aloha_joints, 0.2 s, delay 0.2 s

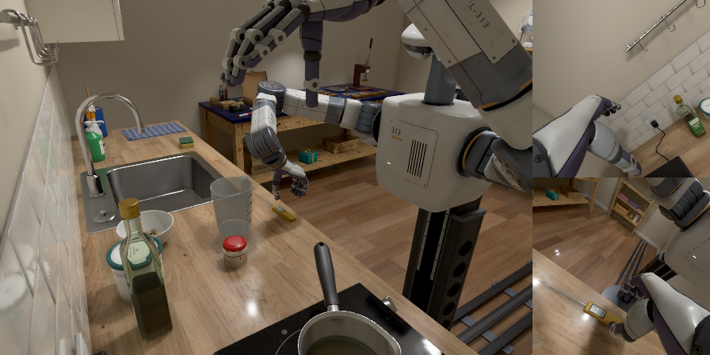R joints 104 36 -106 103 126 -106 -121, 406 -189 85, 2 -12 -99, -99 -15 0, 49, tips 15 15 125, 21 79 125, 4 79 125, -12 79 121, -27 81 109. L joints 114 33 -58 71 60 -92 29, 658 241 486, 34 0 -94, -94 -1 -34, 96, tips 15 12 123, 21 -106 124, 4 -106 125, -13 -107 122, -28 -104 102. Torso joints 676. Base. Camera 842 610 554, -38 -82 -42, -90 43 -2
[1.982, 0.576, -1.010, 1.231, 1.045, -1.603, 0.514, 1.00, 0.015, 0.012, 0.123, 0.021, -0.106, 0.124, 0.004, -0.106, 0.125, -0.013, -0.107, 0.122, -0.028, -0.104, 0.102, 1.814, 0.634, -1.855, 1.798, 2.206, -1.848, -2.106, 0.51, 0.015, 0.015, 0.125, 0.021, 0.079, 0.125, 0.004, 0.079, 0.125, -0.012, 0.079, 0.121, -0.027, 0.081, 0.109, 0.676, 0.000, 0.000, 0.000]

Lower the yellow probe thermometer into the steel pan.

[1.980, 0.579, -1.009, 1.236, 1.046, -1.603, 0.516, 1.00, 0.015, 0.012, 0.123, 0.021, -0.106, 0.124, 0.004, -0.106, 0.125, -0.013, -0.107, 0.122, -0.028, -0.104, 0.102, 1.728, 0.620, -1.907, 1.786, 2.113, -1.769, -2.145, 0.39, 0.015, 0.017, 0.125, 0.021, 0.076, 0.126, 0.004, 0.076, 0.126, -0.013, 0.076, 0.121, -0.027, 0.078, 0.109, 0.677, 0.000, 0.000, 0.000]
